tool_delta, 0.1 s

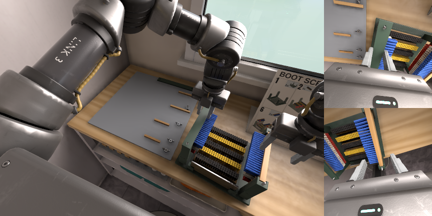R 325 404 187, 0 100 0, 85 0 -52, 68. L 162 459 371, 0 100 0, 85 0 -52, 29. Base. Camera 630, 0 76 66, 100 0 0

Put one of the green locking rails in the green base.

R500500500500500500500 L500500500500500499513 B500500500
